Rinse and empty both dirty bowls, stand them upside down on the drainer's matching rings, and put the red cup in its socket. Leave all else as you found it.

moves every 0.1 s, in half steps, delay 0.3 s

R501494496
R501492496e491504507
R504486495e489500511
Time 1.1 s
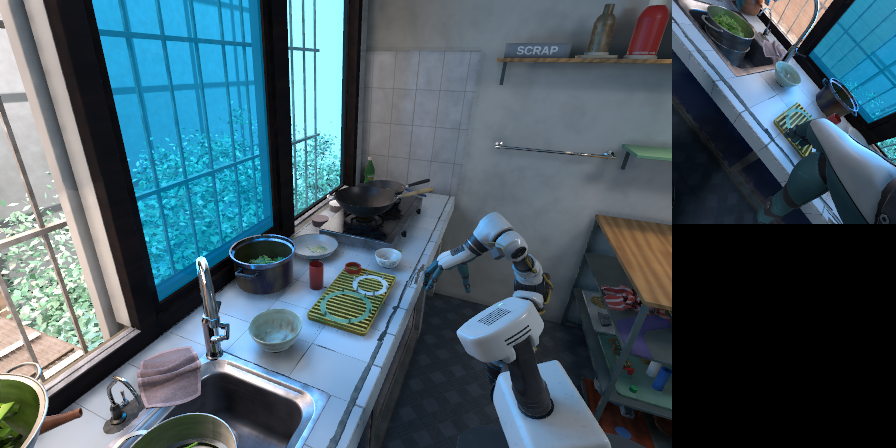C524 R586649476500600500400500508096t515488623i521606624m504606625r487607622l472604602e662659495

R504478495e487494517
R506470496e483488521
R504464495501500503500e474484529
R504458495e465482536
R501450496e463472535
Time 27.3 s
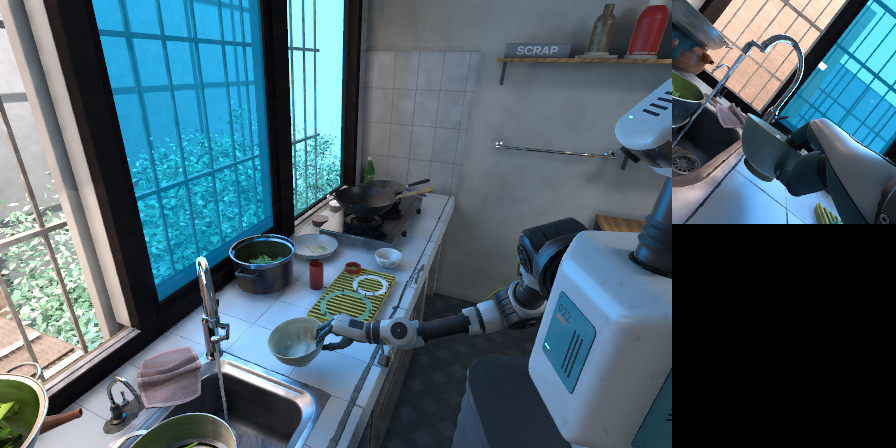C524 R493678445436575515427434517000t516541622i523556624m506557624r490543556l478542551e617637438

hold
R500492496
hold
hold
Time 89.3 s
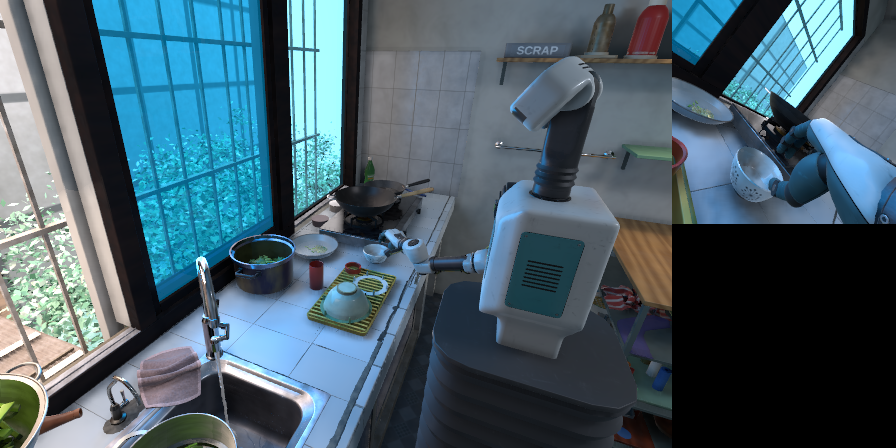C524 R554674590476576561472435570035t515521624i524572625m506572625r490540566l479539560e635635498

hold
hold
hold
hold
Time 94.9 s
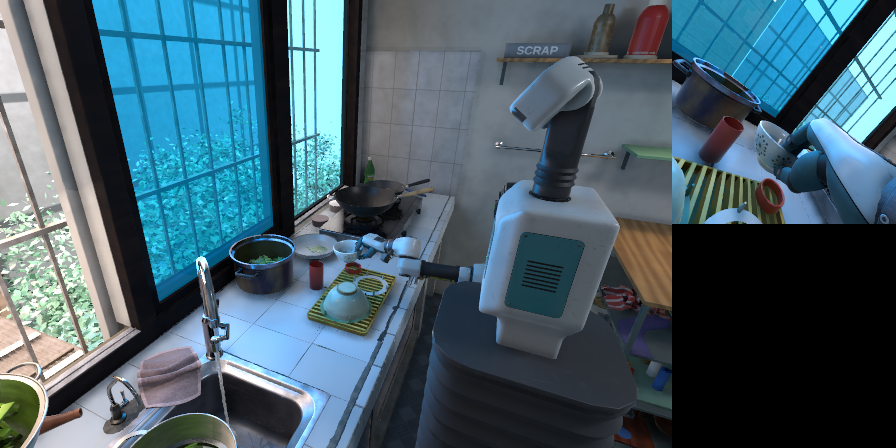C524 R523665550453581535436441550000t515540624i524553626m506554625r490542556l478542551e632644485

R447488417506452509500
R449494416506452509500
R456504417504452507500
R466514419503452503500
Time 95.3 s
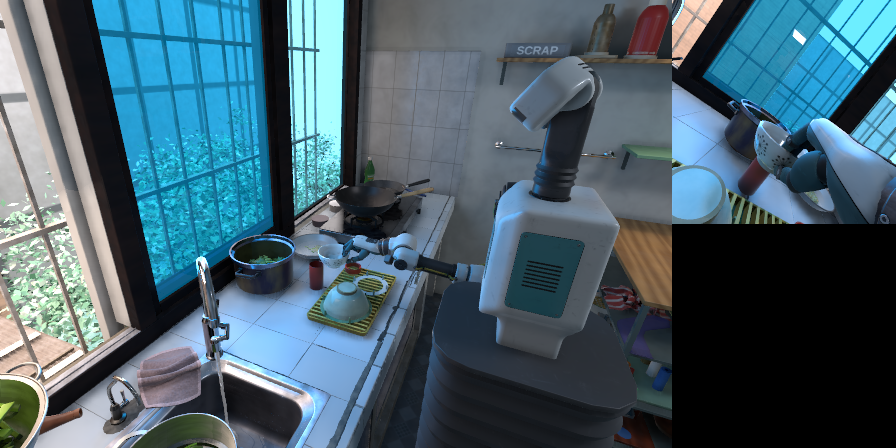C524 R511660534440578519427437527000t515540624i524553626m506554625r490542556l478542551e628646483

R478520426501454501500
R489522438499460499500
R498520452499466496500
R502518465499474496500
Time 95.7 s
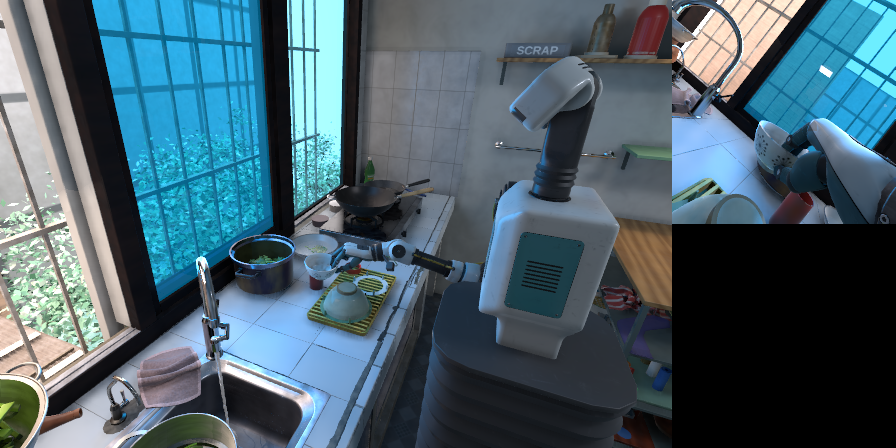C524 R502661517433574501426433500000t515540624i524553626m506554625r490542556l478542551e624646484

R502510479499484499500
hold
hold
hold
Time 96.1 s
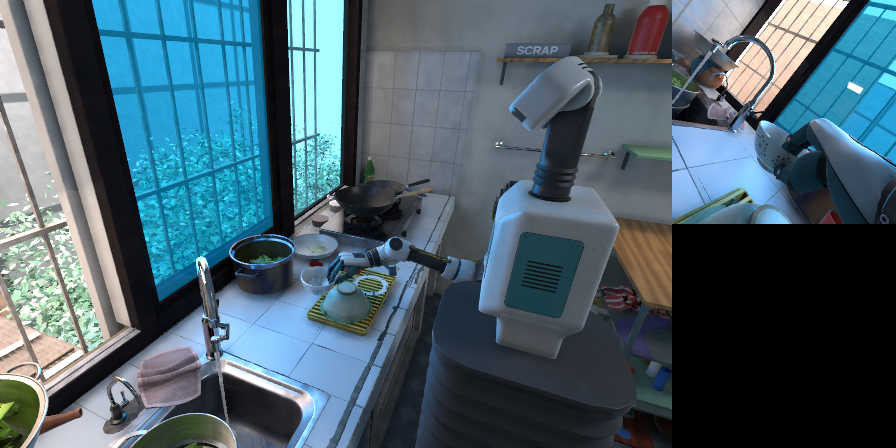C524 R501665506436575485427434483000t515540624i524553626m506554625r490542556l478542551e621645486

hold
hold
R501500499
hold
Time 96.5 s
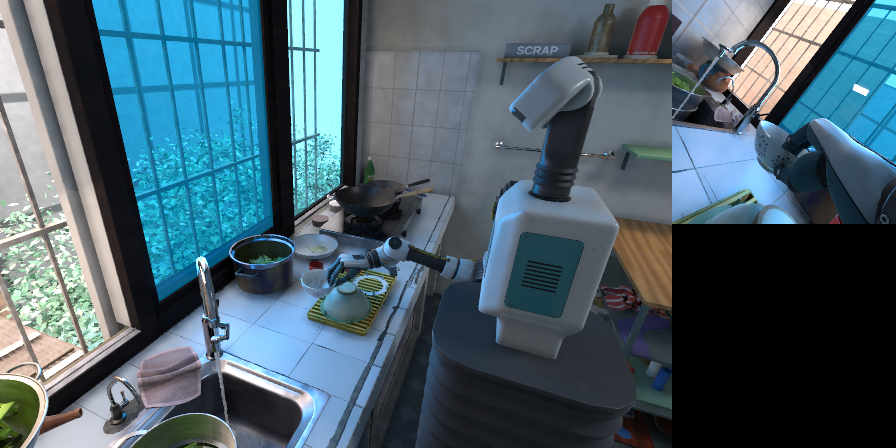C524 R501666505436575483427434481000t515540624i524553626m506554625r490542556l478542551e621645487

hold
hold
hold
B500502500
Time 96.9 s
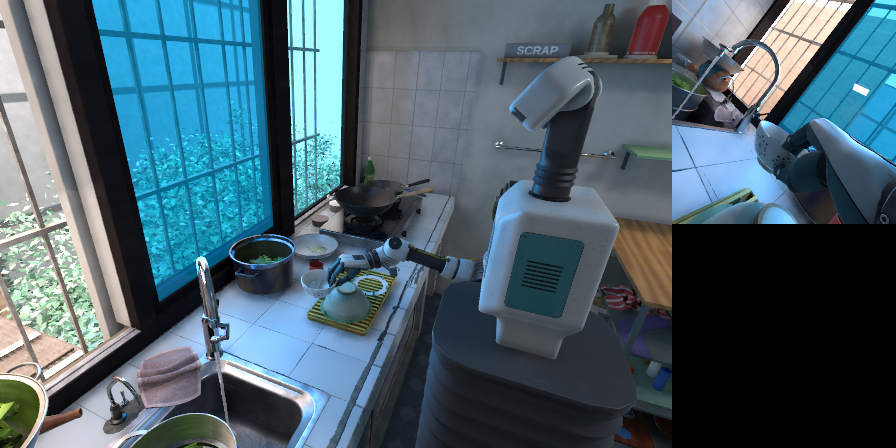C524 R501667505437575483427434481000t515540624i524553626m506554625r490542556l478542551e621645487

B499509500
B498519500
B497529500
B496538500
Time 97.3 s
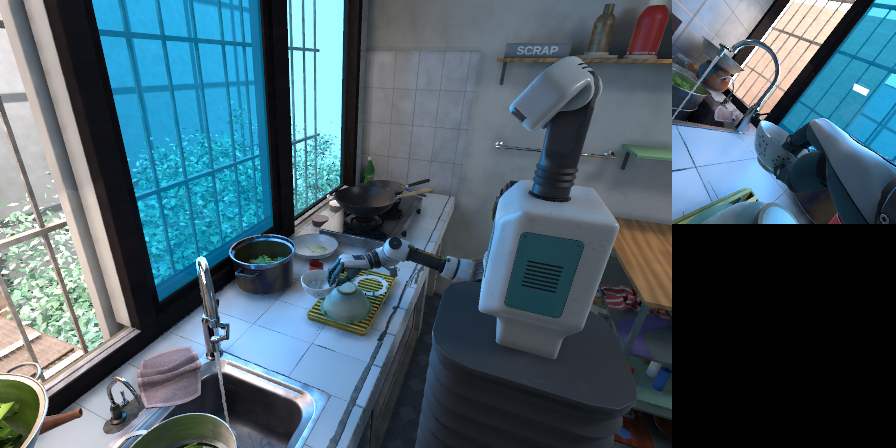C524 R501667505437575483427434481000t515540624i524553626m506554625r490542556l478542551e621645487

B495545500
B494552500
B494556501
B494560501
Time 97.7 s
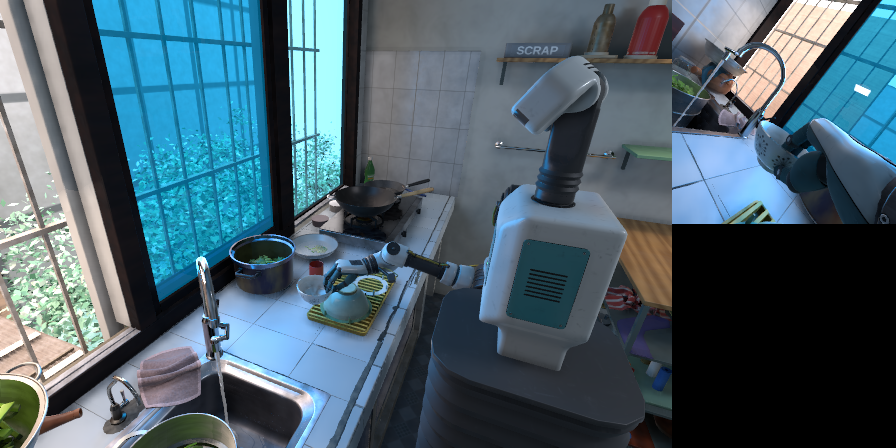C524 R498667495437575483427434481000t515540624i524553626m506554625r490542556l478542551e617646475

B493562500
B493563500
B493562500
Rt503517493i498491496m499493497r500501500 B494560500
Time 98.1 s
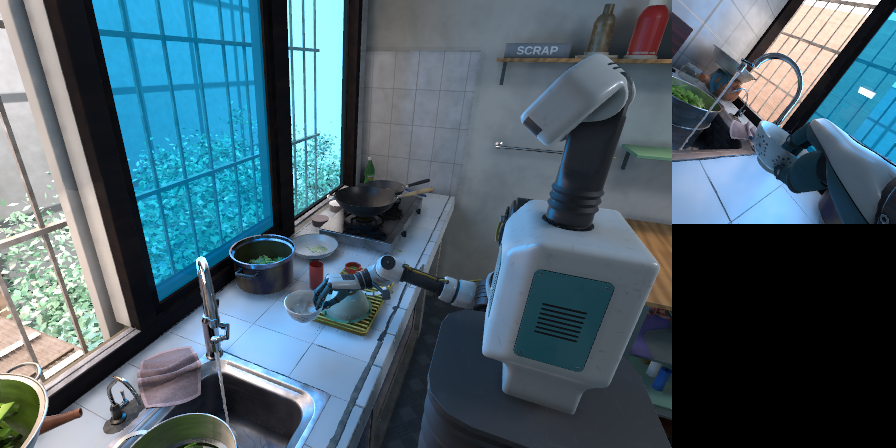C524 R491667471437575483427434481000t515540624i524553626m506554625r490542556l478542551e610645453

B494555500
B495549501
B495544501
B496536500
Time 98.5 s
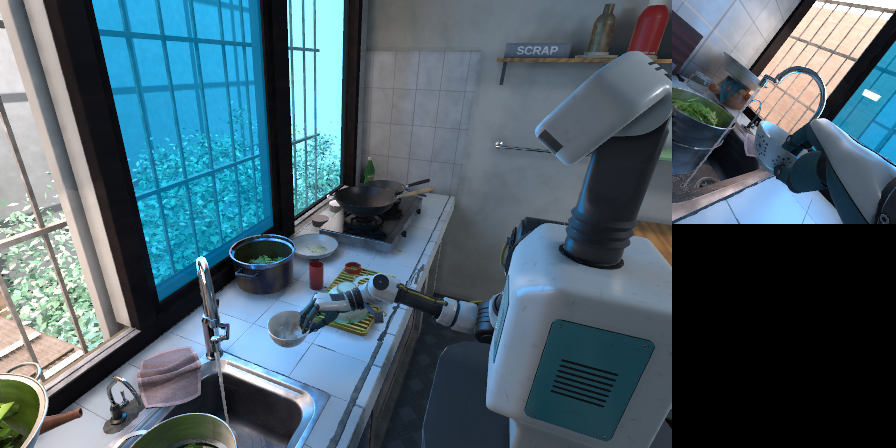C524 R483667445437575483427434481000t515540624i524553625m506554625r490542556l478542551e603645427

B497527500
B498518500
hold
hold
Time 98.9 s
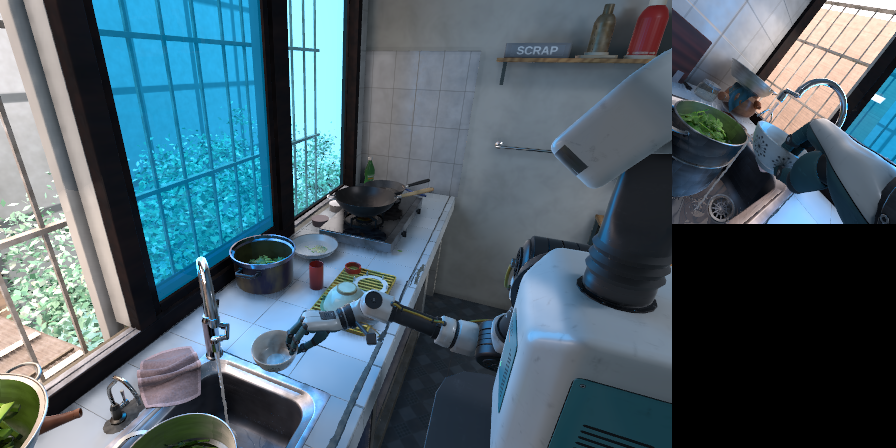C524 R477667427437575483427434481000t515540624i524553625m506554626r490543556l478542551e597645409

hold
hold
hold
hold
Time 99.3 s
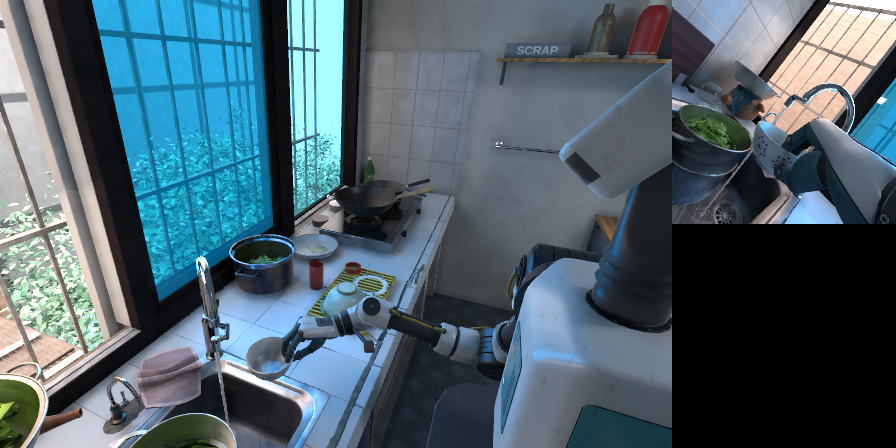C524 R476667422437575483427434481000t515540624i524553625m506554626r490543556l478542551e596645405

R499496496
hold
hold
hold
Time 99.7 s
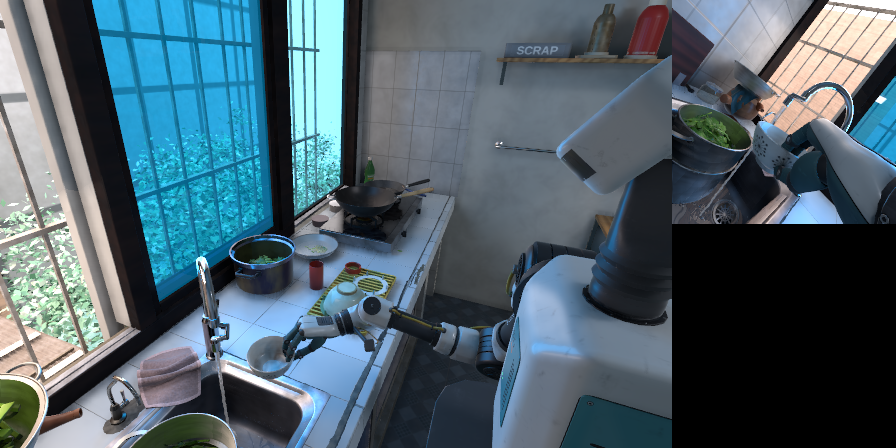C524 R476667423437575483427434481000t515540624i524553625m506554626r490543556l478542551e596645405

hold
hold
hold
hold
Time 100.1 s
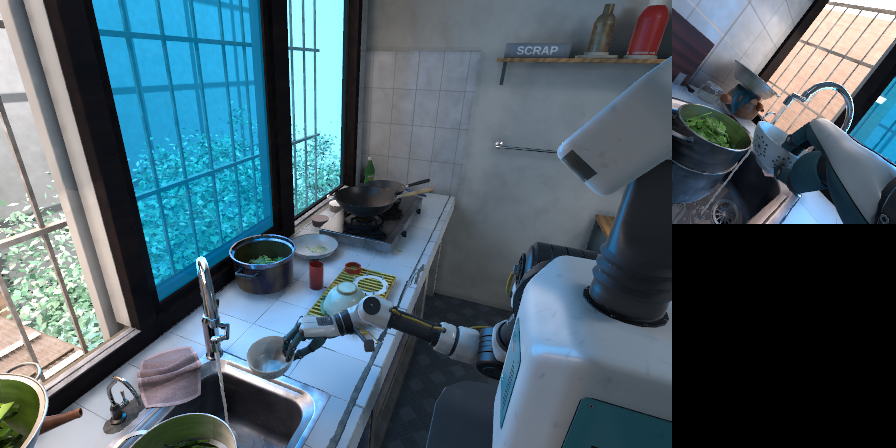C524 R476667423437575483427434481000t515540624i524553625m506554626r490543556l478542551e596645405

hold
hold
hold
hold
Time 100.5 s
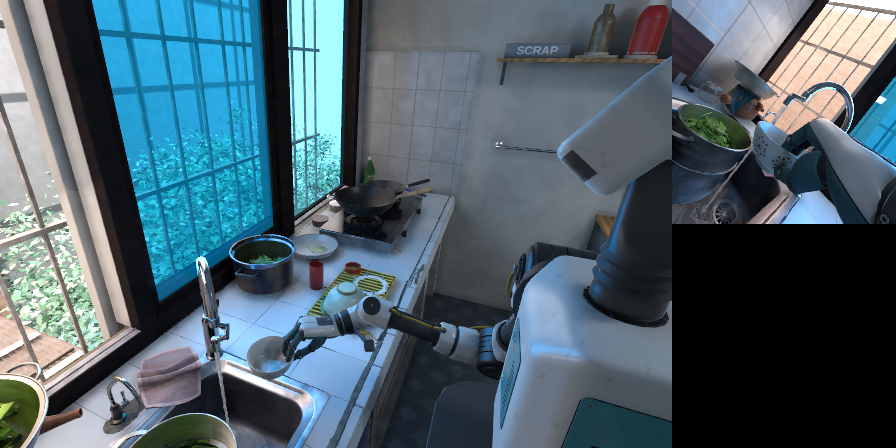C524 R476667423437575483427434481000t515540624i524553625m506554626r490543556l478542551e596645405

Rt504517494m500492496
hold
hold
hold
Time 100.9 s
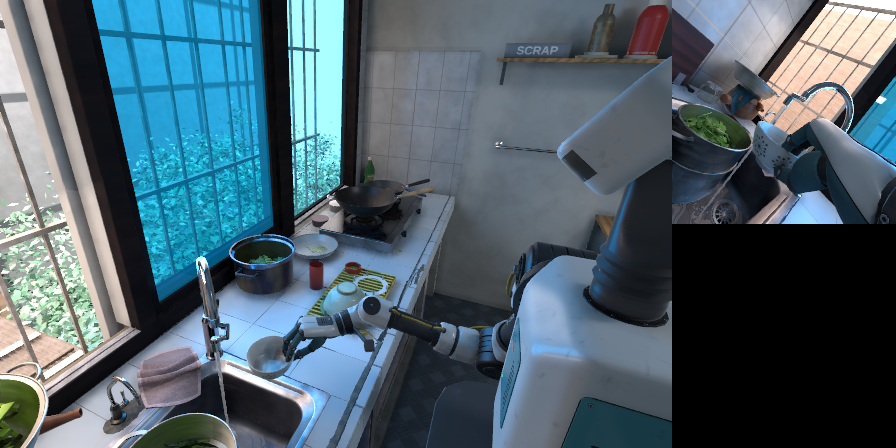C524 R476667423437575483427434481000t515540624i524553625m506554626r490543556l478542551e596645405

hold
hold
hold
hold
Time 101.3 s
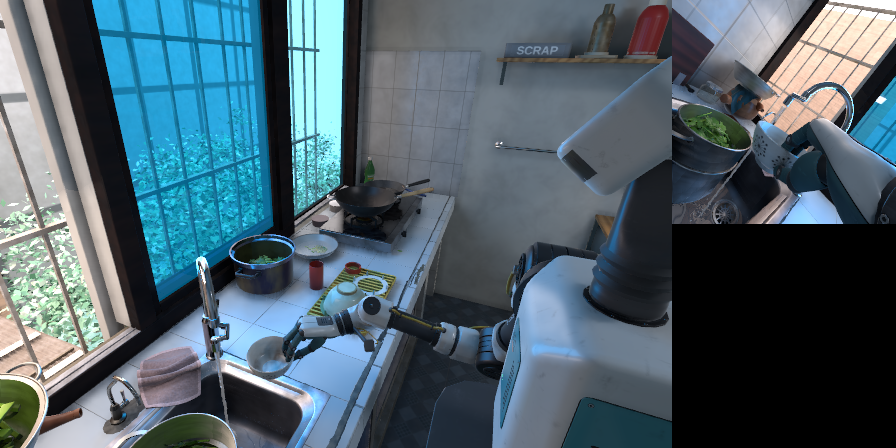C524 R476667423437575483427434481000t515540624i524553625m506554626r490543556l478542551e596645405

hold
hold
hold
hold
